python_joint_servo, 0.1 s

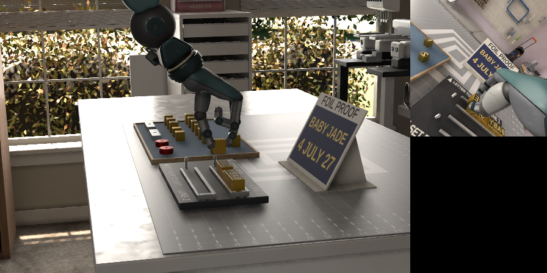R joints 90 70 89 -16 0, 75 -605 77, 0 0 -100, 0 -100 0, 6, tips 15 32 124, 15 62 125, 6 44 63. Torso joints 969. Base. Camera -1086 -364 348, 96 -18 -22, -19 -98 -2
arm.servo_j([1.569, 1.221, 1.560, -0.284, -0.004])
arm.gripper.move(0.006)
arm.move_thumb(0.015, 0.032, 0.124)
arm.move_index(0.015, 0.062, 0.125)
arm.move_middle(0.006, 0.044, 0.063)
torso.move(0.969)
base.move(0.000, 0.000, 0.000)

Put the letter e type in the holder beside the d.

arm.servo_j([1.572, 1.261, 1.531, -0.296, -0.007])
arm.gripper.move(0.000)
arm.move_thumb(0.016, 0.046, 0.120)
arm.move_index(0.017, 0.050, 0.121)
arm.move_middle(0.006, 0.045, 0.063)
